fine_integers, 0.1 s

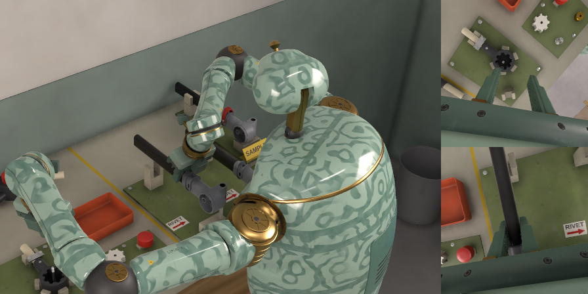R 417 -25 108, 38 -14 -91, -34 -94 0, 19. L 496 369 175, 2 -26 -97, -100 -9 0, 45. Base. Camera -314 1228 1249, 36 -73 -59, -88 -48 5
41713,-2503,10805,29604,-5224,6322,1874,49572,36906,17501,21817,-19849,2822,4475,0,0,0

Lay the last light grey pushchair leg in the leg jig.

41749,-2624,10413,29615,-5225,6303,48,49575,36888,17509,21817,-19851,2819,4475,-1,-3,0
